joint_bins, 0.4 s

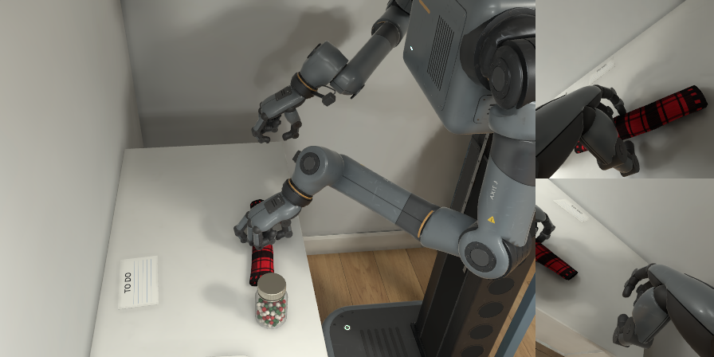R joints -18 55 -39 139 -8 -66 63, 371 -198 106, 1 -1 -100, 100 -1 1, 16, tips 17 24 108, 26 69 109, 6 44 75, -13 41 66. L joints -4 14 -53 102 -30 -74 72, 419 37 9, 0 0 -100, -97 -23 0, 28, tips 17 -16 108, 27 -77 109, 6 -44 75, -13 -40 66. Torso joints 753. Camera 507 854 857, -9 -77 -63, -99 10 1

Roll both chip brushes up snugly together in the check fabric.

128 128 128 128 128 128 128 43 128 128 128 128 128 128 128 128 128 128 128 128 124 132 131 151 131 116 115 75 128 128 127 128 128 128 128 128 128 128 128 128 128
